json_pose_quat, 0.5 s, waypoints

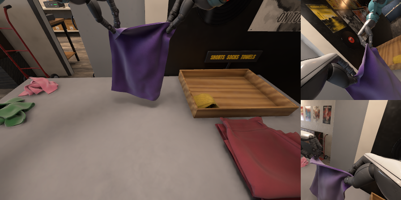R 637 -61 1192, 10 57 -82, 96 16 23, 0, tips 15 35 125, 21 48 125, 5 49 127. L 636 118 1192, 31 -31 -90, -64 63 -43, 2, tips 15 -37 125, 21 -54 126, 4 -53 126. Base. Head 0 43. Camera 187 0 1280, 73 0 -68, 0 -100 0
{"right": {"position": [0.637, -0.061, 1.192], "rotation": [0.144, -0.590, -0.749, -0.266], "gripper": 0.000, "thumb": [0.015, 0.035, 0.125], "index": [0.021, 0.048, 0.125], "middle": [0.005, 0.049, 0.127]}, "left": {"position": [0.636, 0.118, 1.192], "rotation": [0.085, -0.378, 0.899, -0.206], "gripper": 0.002, "thumb": [0.015, -0.037, 0.125], "index": [0.021, -0.054, 0.126], "middle": [0.004, -0.053, 0.126]}, "base": [0.000, 0.000, 0.000], "head": [0.000, 0.749]}

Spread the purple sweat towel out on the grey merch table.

{"right": {"position": [0.685, -0.061, 1.165], "rotation": [0.027, -0.591, -0.748, -0.299], "thumb": [0.019, 0.070, 0.108], "index": [0.018, 0.027, 0.113], "middle": [0.005, 0.036, 0.119]}, "left": {"position": [0.683, 0.119, 1.165], "rotation": [0.104, -0.394, 0.883, -0.234], "gripper": 0.000, "thumb": [0.019, -0.071, 0.108], "index": [0.019, -0.029, 0.114], "middle": [0.005, -0.043, 0.120]}, "head": [-0.003, 0.749]}
